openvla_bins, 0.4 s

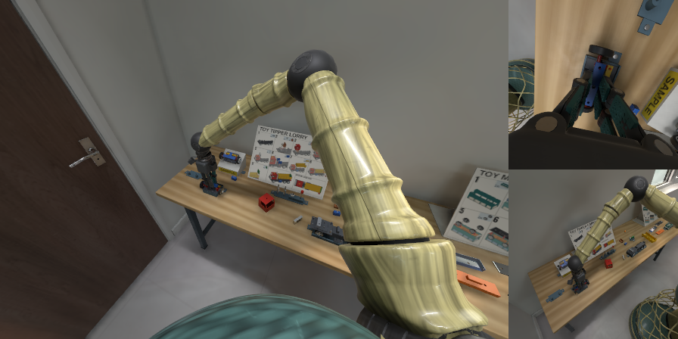R -222 62 863, 0 76 65, 41 -59 70, 15. Base. Head -16 40. Camera 676, 0 -77 -64

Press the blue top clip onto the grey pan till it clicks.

129 130 129 128 128 128 1 128 128 128 128 128
